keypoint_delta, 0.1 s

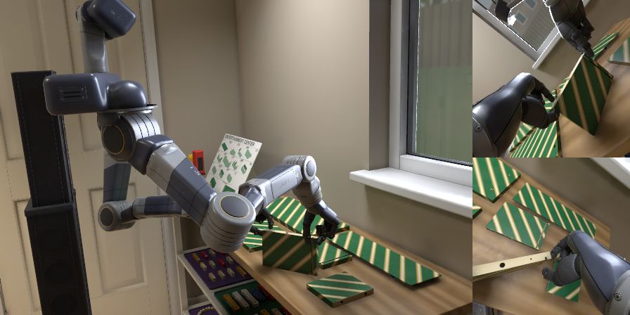R 187 463 1084, -26 96 7, 91 22 35, 10, tips 15 29 124, 15 65 125, 6 43 75, -10 41 66, -22 39 60. L 59 459 1182, 47 82 34, -83 54 -16, 8, tips 14 -31 124, 15 -64 125, 6 -43 74, -10 -40 66, -21 -39 59. Base. Camera 1330, -1 20 98, 100 6 0

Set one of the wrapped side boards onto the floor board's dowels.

R494502500507502504489498497t500500500i503486496m500500500r500500500l501500499 L499500494508495500495503498t513489497i500500500m500500500r500499500l500500500
